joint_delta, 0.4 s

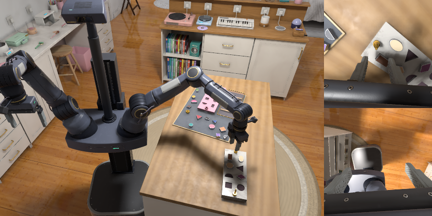R joints -12 11 14 67 -22 111 20, 396 -203 1284, 0 0 -100, 0 -100 0, 110. L joints -80 -43 -107 67 -57 83 70, 266 690 977, 0 0 -100, 95 31 0, 40. Torso joints 530. Base. Camera 1144 317 1983, -76 1 -65, 2 100 -1

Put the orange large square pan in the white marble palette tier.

L692531559597536457408500 B500500500
